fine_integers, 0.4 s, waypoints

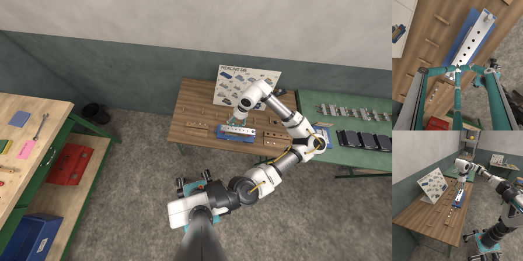R 420 -349 156, 1 0 -100, -91 40 -1, 9, tips 0 -11 199, 10 6 199, -8 5 199. Base. Camera 134 -25 938, 36 -9 -93, -26 -97 -1
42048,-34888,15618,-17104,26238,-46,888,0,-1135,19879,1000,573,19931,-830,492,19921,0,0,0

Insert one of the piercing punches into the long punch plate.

41120,-35667,14768,-17154,26313,-27,0,0,-631,19723,331,128,19672,-175,155,19654,-12,-18,-4
